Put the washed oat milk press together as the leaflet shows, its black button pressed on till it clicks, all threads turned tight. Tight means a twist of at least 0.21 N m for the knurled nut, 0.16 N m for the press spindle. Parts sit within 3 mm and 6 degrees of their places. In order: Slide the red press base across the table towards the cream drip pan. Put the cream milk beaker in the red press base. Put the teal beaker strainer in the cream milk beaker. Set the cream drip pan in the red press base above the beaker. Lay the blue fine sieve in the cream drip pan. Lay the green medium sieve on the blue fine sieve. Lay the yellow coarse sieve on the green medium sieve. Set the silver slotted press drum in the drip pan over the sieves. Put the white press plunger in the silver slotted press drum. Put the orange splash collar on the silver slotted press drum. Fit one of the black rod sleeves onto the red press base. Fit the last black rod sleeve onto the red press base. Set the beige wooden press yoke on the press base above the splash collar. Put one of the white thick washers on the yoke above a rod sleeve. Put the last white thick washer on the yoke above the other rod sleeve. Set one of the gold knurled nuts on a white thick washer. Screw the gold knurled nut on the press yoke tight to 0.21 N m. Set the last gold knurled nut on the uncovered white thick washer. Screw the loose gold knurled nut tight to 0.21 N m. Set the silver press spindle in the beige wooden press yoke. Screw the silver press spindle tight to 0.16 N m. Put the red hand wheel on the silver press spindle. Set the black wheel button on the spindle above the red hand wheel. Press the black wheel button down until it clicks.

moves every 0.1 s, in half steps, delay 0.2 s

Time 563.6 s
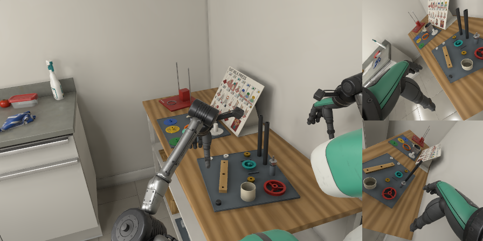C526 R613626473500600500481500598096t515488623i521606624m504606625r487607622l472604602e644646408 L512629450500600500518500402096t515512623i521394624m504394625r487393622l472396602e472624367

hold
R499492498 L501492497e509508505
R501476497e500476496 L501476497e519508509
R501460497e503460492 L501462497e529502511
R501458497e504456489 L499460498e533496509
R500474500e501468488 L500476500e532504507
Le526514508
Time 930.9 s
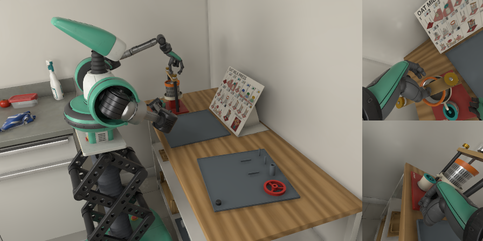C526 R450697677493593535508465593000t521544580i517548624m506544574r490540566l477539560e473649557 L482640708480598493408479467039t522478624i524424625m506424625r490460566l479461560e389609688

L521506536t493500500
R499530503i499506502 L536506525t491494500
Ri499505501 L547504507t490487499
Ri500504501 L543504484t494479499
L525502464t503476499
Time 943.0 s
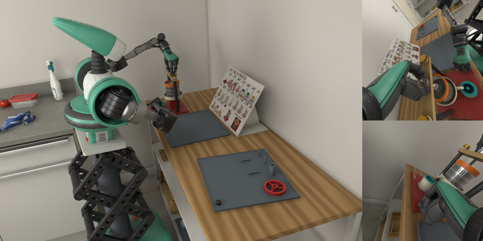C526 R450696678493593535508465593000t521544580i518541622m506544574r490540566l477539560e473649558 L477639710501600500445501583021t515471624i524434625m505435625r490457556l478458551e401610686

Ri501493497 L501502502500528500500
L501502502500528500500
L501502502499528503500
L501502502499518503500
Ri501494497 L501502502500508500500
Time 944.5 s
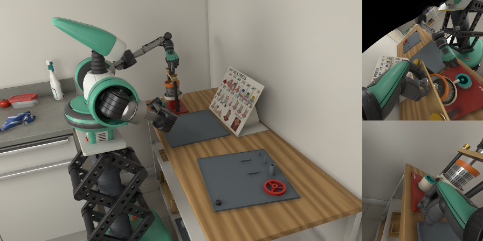C526 R450696678493593535508465593000t521544580i518541622m506544574r490540566l477539560e473649558 L477639710500600500476500597025t515473624i524433625m507434625r490457556l478458551e415606682

Ri500496498 L502504504t500506500i500494500m500494500r500501501l500501501
Ri500497498 Lt501511500i500492500m500491500r500501502
Ri500496498 Lt501512500m500493500r500502506l500501504
Ri500497498 Lt501510500r500501504l501501504
Lt500507500i499499500l501501506
Ri500497499 Lt500504500r500502503
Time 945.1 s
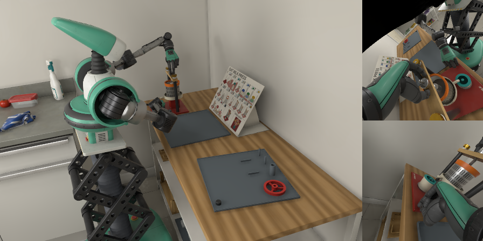C526 R450696678493593535508465593000t521544580i518541622m506544574r490540566l477539560e473649558 L477639710500600500476500597042t515482624i524425625m507425625r490458558l478460552e415606682

Lt500502500r500502504l500501504
Ll500500502
Ri498500499 L502502504498494501500t500499500r500500502
Ri498501499 L501502506500462500500t500498500r500499501
Ri498501500 L501502506501428502500t500497500r500499501e399524533
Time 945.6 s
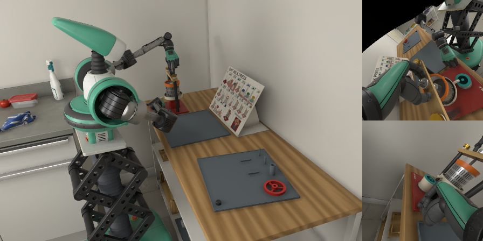C526 R449697678493593535508465593000t521543580i518541622m506544574r490540566l477539560e473649557 L477639710500600500476500597048t515487624i523424625m507424625r490461564l478461559e415606682

Ri497502500 L497500508498410501500t500496500r500499501
Ri496504500 L500500504497406499500t500493500i500503500m500503500
Ri496504501 L502502504499404498500t501486499i500507499m499506499r500499498l500500498
R506530499i496505501 L503502503500404500500t500499500i500499500m500499500r500500501l500500501
Ri496505501 L502502504498404501500t500503500r500500501
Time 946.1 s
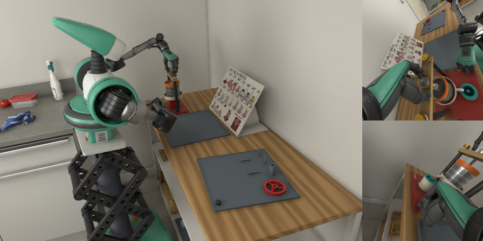C526 R449697678493593535508466594000t520543581i518542622m506544574r490540566l477539560e473649557 L477639710499600500427499568044t515483624i523425625m507425625r490460566l479461559e394610687

Ri495506501 L502502504497404499500
Ri495506501 L503504505499404498500
Ri495507502 L503502505500412500500
L501502502500444500500
Ri494508502 L500502500500476500500
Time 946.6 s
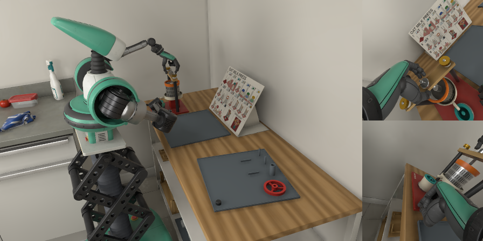C526 R449697678493593535508465594000t520543581i518543623m506544574r490540566l477539560e473649557 L477639710500600500400500490043t515482624i523424625m507424625r490460566l478461560e374609687

hold
hold
Ri494509502
L503504505
Ri493510502
